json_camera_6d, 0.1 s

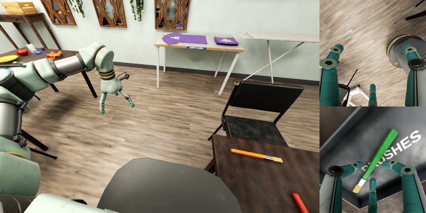R 781 384 329, 0 72 69, -98 13 -13, 52, tips 0 -34 146, 30 17 146, -29 17 147. L -219 -19 595, 0 72 69, 98 14 -15, 142, tips 0 82 147, 71 -41 147, -71 -41 147. Base. Camera 535, 0 -72 -70
{"right": {"position": [0.781, 0.384, 0.329], "rotation": [0.184, 0.683, -0.707, -0.983, 0.128, -0.133], "gripper": 0.052, "thumb": [0.000, -0.034, 0.146], "index": [0.030, 0.017, 0.146], "middle": [-0.029, 0.017, 0.147]}, "left": {"position": [-0.219, -0.019, 0.595], "rotation": [0.201, -0.680, 0.705, 0.980, 0.138, -0.146], "gripper": 0.142, "thumb": [0.000, 0.082, 0.147], "index": [0.071, -0.041, 0.147], "middle": [-0.071, -0.041, 0.147]}, "base": [0.000, 0.000, 0.000]}

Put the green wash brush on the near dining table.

{"right": {"position": [0.781, 0.390, 0.334], "rotation": [0.184, 0.683, -0.707, -0.983, 0.127, -0.132], "gripper": 0.052, "thumb": [0.000, -0.034, 0.146], "index": [0.030, 0.017, 0.146], "middle": [-0.029, 0.017, 0.147]}, "left": {"position": [-0.219, -0.019, 0.595], "rotation": [0.201, -0.680, 0.705, 0.980, 0.138, -0.145], "gripper": 0.142, "thumb": [0.000, 0.082, 0.147], "index": [0.071, -0.041, 0.147], "middle": [-0.071, -0.041, 0.147]}, "base": [0.000, 0.000, 0.000]}
